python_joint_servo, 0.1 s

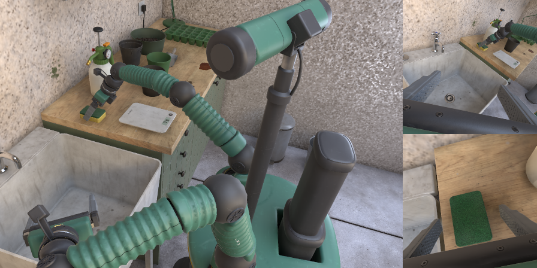R joints 16 50 -15 53 26 49 153, 721 -437 949, 51 -7 -85, -14 -99 0, 110. L joints 54 12 15 92 60 94 79, 477 256 1176, 41 -81 -43, -87 -49 9, 110. Torso joints 530. Base. Camera 153 713 1812, 6 -79 -61, -98 -15 10
right.servo_j([0.278, 0.873, -0.268, 0.925, 0.452, 0.861, 2.677])
right.gripper.move(0.110)
left.servo_j([0.940, 0.214, 0.260, 1.598, 1.042, 1.648, 1.372])
left.gripper.move(0.110)
torso.move(0.530)
base.move(0.000, 0.000, 0.000)

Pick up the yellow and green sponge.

right.servo_j([0.282, 0.913, -0.265, 0.890, 0.457, 0.850, 2.679])
